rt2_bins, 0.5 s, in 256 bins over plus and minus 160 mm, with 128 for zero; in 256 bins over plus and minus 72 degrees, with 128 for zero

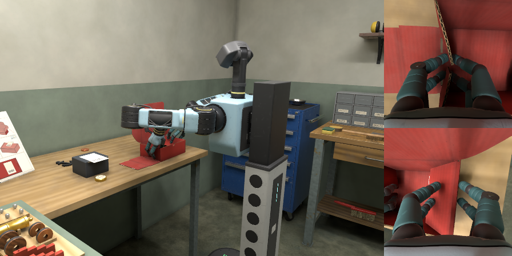R 497 -80 70, 50 21 -84, 14 -98 -16, 31, tips 18 -20 131, 19 28 131, -19 27 131, -19 -34 131. L 479 101 24, 36 -4 -93, 4 -100 6, 0, tips 18 10 130, 19 -5 130, -19 -10 127, -19 4 127. Base. Camera -563 1151 508, 58 -78 -22, -80 -60 2

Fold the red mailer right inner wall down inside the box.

0 135 125 115 118 123 121 198 129 130 128 128 127 128 128 127 128 128 127 129 128 128 128 128 128 128 255 128 128 128 128 128 128 128 128 128 128 128 128 128 128 128
